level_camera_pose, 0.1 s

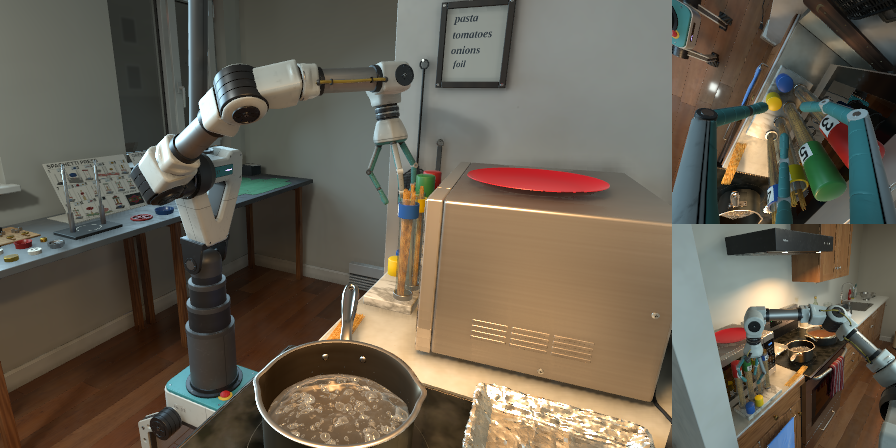R 165 252 1070, 17 98 -9, 88 -19 -44, 55, tips 0 -34 199, 29 17 199, -29 17 199. Base. Camera 1384, 0 29 96, 100 -2 0
R541563517517598491588481456055t500500500i500500500m500500500 B500500500

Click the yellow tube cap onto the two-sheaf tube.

R539582512517598491588481456055t500500499m500501500
